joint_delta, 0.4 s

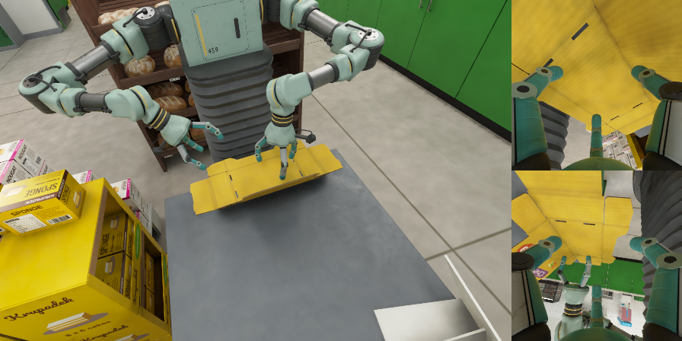R joints 70 66 -83 133 -112 58 76, 383 -159 117, 15 59 -79, -89 43 15, 106, tips 0 -63 147, 52 30 147, -52 30 147. L joints 78 26 -92 106 -132 93 46, 465 46 55, 6 -14 -99, 99 -13 7, 107, tips 0 62 147, 53 -30 147, -53 -31 147. Torso joints 363. Base. Camera 1012 -132 640, -67 13 -73, 29 95 -10

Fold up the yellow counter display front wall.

R484495495514487479488487t500508500i493496500m506496500 L506467483462500534524487t500493500i494503500m506504500 B500500500
